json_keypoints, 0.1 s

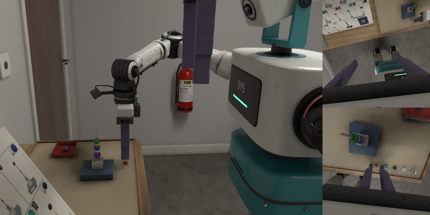R 422 -207 48, 1 0 -100, 7 -100 0, 23. L 277 126 370, 0 0 -100, 0 -100 0, 128. Base. Camera 361 628 453, -5 -95 -29, -100 5 2
{"right": {"points": [421.0, -206.7, 167.7, 420.3, -185.2, 47.7, 423.3, -228.0, 47.7]}, "left": {"points": [277.6, 126.5, 490.4, 277.5, 52.3, 370.5, 277.5, 200.3, 370.3]}, "base": [0.0, 0.0, 0.000]}

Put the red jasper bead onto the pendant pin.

{"right": {"points": [420.8, -206.7, 153.7, 420.3, -185.1, 33.7, 423.3, -227.9, 33.7]}, "base": [-0.2, 0.0, 0.000]}
